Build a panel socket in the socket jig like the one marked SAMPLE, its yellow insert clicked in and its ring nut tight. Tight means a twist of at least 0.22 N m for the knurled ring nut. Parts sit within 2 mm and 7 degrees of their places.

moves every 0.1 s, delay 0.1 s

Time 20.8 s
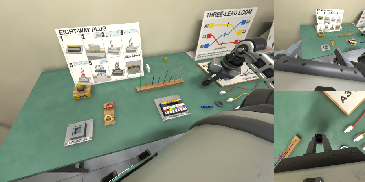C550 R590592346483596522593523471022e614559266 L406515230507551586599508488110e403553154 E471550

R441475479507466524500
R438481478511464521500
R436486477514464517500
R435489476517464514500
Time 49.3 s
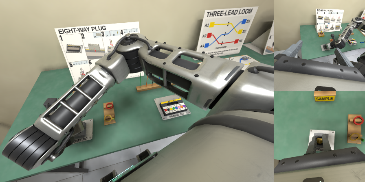C550 R437596286472583548586500550020e497535314 L406514230507551586599508488110e403552154 E471550

hold
hold
hold
R500500501499500500514
hold
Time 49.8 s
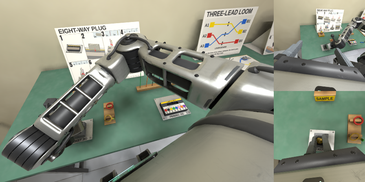C550 R436596287472584547586500550034e497535315 L406514230507551586599508488110e403552154 E471550

hold
R500498499
R500495499
R503490502500498500500
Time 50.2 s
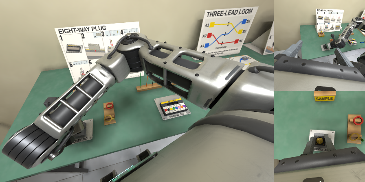C550 R437595287472584547586500551034e497535315 L406514230507551586599508488110e403552154 E471550

R508486507500496499504
R517485514499493499500
R527486521498490499504
R536492528497486498500
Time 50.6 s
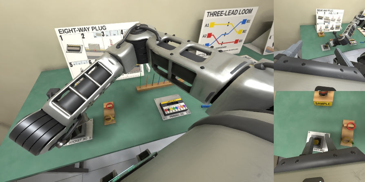C550 R444589292469585543581500559042e507530323 L406514230507551586599508488110e403552154 E471550

R542499533497483497500
R543506534497483497500
R541511533497484497500e570496516
R533514527498487498500e558497508
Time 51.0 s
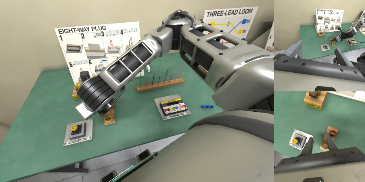C550 R461591306463588530564500577042e537527334 L406514230507551586599508488110e403552154 E471550

R523514521499490499505
R512512513499494499500
R505509507
R501505503500500499497
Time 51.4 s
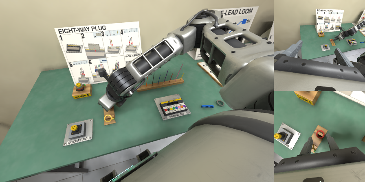C550 R468596313461589525556501583046e549528334 L406514230507551586599508488110e403552154 E471550

hold
hold
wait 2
R498502501
R496505502
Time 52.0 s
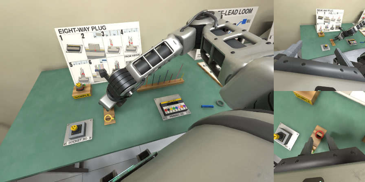C550 R468597313462589525556500583044e548528334 L406514230507551586599508488110e403552154 E471550

R495509503
R494512504501500501500
R493513504
R494513503
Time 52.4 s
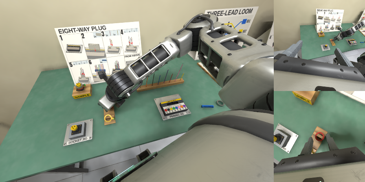C550 R465602314461588526556500583044e546531334 L406514230507551586599508488110e403552154 E471550

R495510503
R497507502
hold
hold
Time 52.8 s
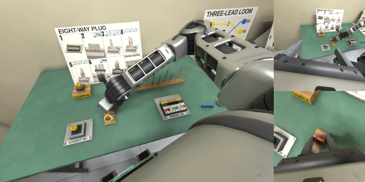C550 R464605315461588526556500583044e545533334 L406514230507551586599508488110e403552154 E471550

hold
R500500501500500500492
hold
hold
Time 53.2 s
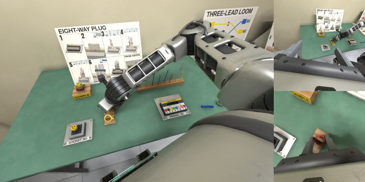C550 R464605315461588526556500583036e545533334 L406514230507551586599508488110e403552154 E471550

hold
R500499500500500500495
hold
R500498500
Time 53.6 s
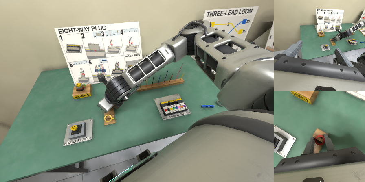C550 R464605315461588526556500583033e545533334 L406514230507551586599508488110e403552154 E471550

R500496499
R497491496e494492500
R492485492
R485480484
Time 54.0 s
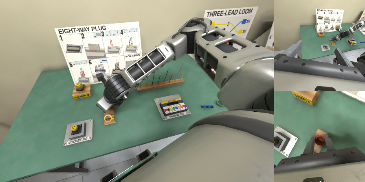C550 R461600313461588526556500583034e543531334 L406514230507551586599508488110e403552154 E471550

R477477476
R470478468e455490493
R464481462
R462487460
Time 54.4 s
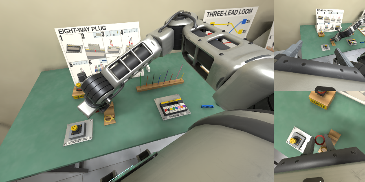C550 R448591298461588526556500583034e526527331 L406514230507551586599508488110e403552154 E471550

R465494462
R472500469
R480504478
R488506487
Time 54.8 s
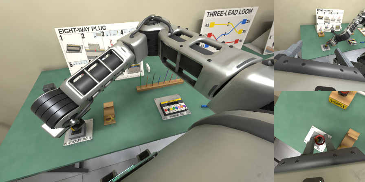C550 R437591287461588526556500583034e508529324 L406514230507551586599508488110e403552154 E471550

R494507494
R498505499
R500502500
hold
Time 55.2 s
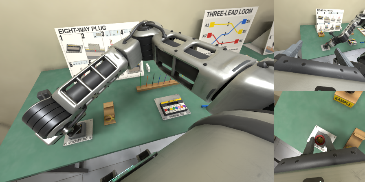C550 R436593286461588526556500583034e507531322 L406514230507551586599508488110e403552154 E471550

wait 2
R500501500499500500500
R500503500498500499500e500498500
R500505500498500499500
R500507500498500499500
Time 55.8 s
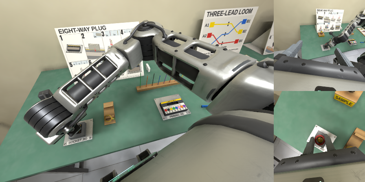C550 R436594286462589525556501583034e507530322 L406514230507551586599508488110e403552154 E471550

R500510500498500499500
R500512500
R500512500
R500510499
